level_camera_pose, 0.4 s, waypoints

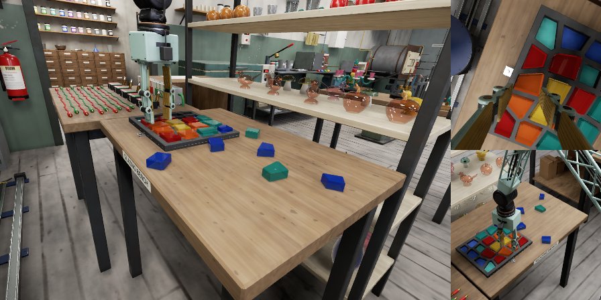R -209 201 765, 1 100 0, 60 0 80, 59. Camera 1073, 2 38 92, 100 -6 0
R448550441501600500560500580059

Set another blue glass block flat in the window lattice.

R452548427500600500514500599054
